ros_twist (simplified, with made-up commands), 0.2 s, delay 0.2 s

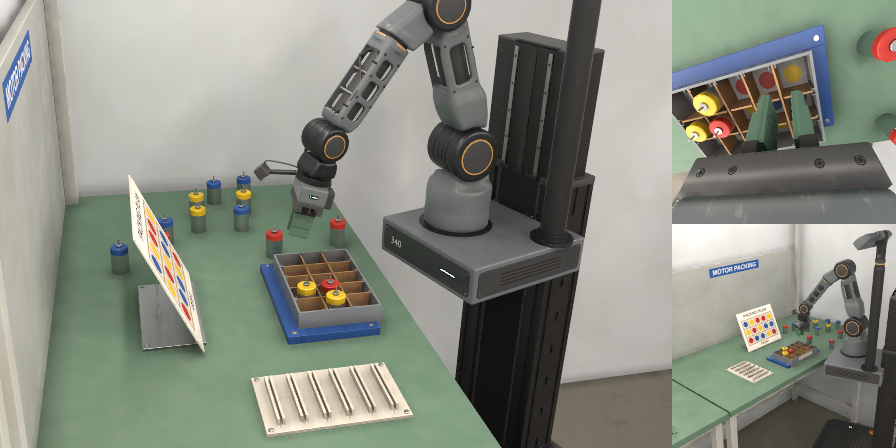R 418 -65 123, 24 -10 -97, -40 -92 0, 18. Base. Camera 1177 1202 770, -51 -76 -40, -84 54 3

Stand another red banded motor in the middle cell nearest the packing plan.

twist: {linear: {x: -0.023, y: -0.230, z: -0.008}, angular: {x: 0.15, y: 0.38, z: 0.14}}
gripper: {position: 0.018}
cmd_vel: {linear: {x: 0.000, y: 0.000}, angular: {z: 0.00}}
